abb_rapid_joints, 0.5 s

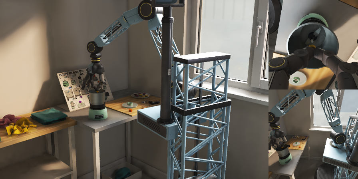R joints -22 21 8 105 -4 54 2, 602 292 217, 0 0 -100, 87 50 0, 0, tips 0 -9 175, 30 94 176, 0 8 177, -30 95 176. Torso joints 441. Base. Camera -1301 1128 776, 83 -49 -27, -51 -86 0
MoveAbsJ [-22.1,21.1,7.7,105.2,-3.7,54.0,1.6], vmax, fine, tool0;
g_MoveTo 0.0;
Set_thumb [0.0,-9.1,175.2];
Set_index [30.3,94.4,176.4];
Set_middle [0.0,7.8,177.2];
Set_ring [-30.3,94.6,176.0];
Set_torso [440.8];
Set_base [0.0,0.0,0.0];

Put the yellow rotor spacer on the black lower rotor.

MoveAbsJ [-22.3,23.2,7.5,107.0,-4.2,50.2,1.9], vmax, fine, tool0;
Set_thumb [0.0,19.4,157.8];
Set_index [30.3,94.5,176.3];
Set_middle [0.0,-35.0,147.6];
Set_ring [-30.3,94.5,176.0];
